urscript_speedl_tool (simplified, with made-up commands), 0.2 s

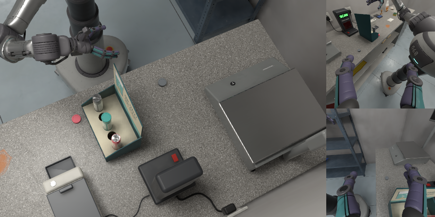R -62 896 501, 85 38 36, 41 -5 -91, 80, tips 0 -46 96, 8 45 97, -8 45 97. L 94 866 888, -43 53 -73, -86 -1 51, 83, tips 0 50 96, 8 -49 97, -8 -49 97. Camera 1239, 9 94 33, 100 -10 0

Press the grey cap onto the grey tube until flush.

right: speedl(in_tool([0.056, 0.046, 0.178, 0.23, 0.14, 0.27]), a=5)
right: rq_move(67)
right: set_thumb([0.000, 0.034, 0.002])
right: set_index([0.000, -0.036, 0.002])
right: set_middle([0.000, -0.036, 0.002])
left: speedl(in_tool([0.000, 0.000, 0.000, 0.00, 0.00, 0.00]), a=5)
left: rq_move(0)
left: set_thumb([0.000, 0.000, 0.000])
left: set_index([0.000, 0.000, 0.000])
left: set_middle([0.000, 0.000, 0.000])
